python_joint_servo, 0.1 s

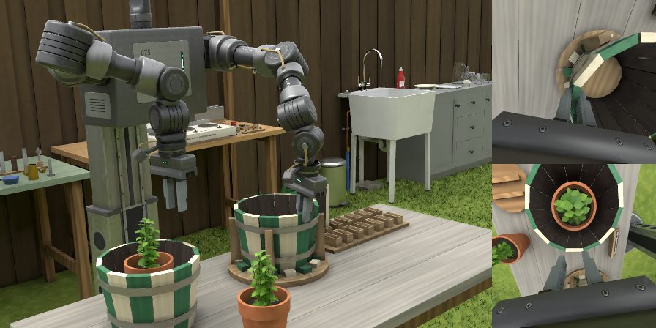R joints 102 40 -118 117 -67 -1 -105, 460 -281 277, 1 1 -100, -100 0 -1, 30. L joints 88 -7 -130 54 -60 27 -124, 579 62 177, -13 3 -99, -97 18 13, 11. Torso joints 893. Base. Camera 1523 -1237 684, -64 73 -22, 76 65 -4
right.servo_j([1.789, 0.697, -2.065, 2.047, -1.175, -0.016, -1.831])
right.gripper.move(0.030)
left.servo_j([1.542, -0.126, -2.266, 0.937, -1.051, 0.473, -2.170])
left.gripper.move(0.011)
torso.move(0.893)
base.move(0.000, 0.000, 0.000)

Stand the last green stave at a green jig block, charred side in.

left.servo_j([1.541, -0.127, -2.267, 0.934, -1.052, 0.474, -2.170])
left.gripper.move(0.024)
